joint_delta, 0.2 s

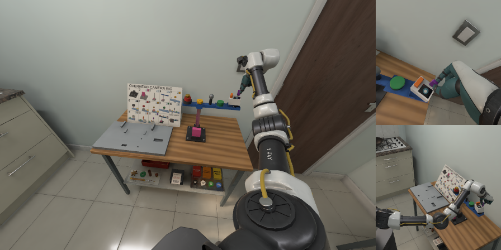R joints 56 69 62 38 -89 21, 402 -765 348, 9 6 -99, 59 -80 1, 0, tips 17 39 123, 16 58 124, 6 45 63, -10 43 56, -22 41 51. Torso joints 295. Base. Head -41 36. Camera 94 -64 645, 56 -53 -64, -66 -75 5

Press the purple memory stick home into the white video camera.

R512495484501505475500t501516494i503485494m500499500r500500500l500500500 E500500
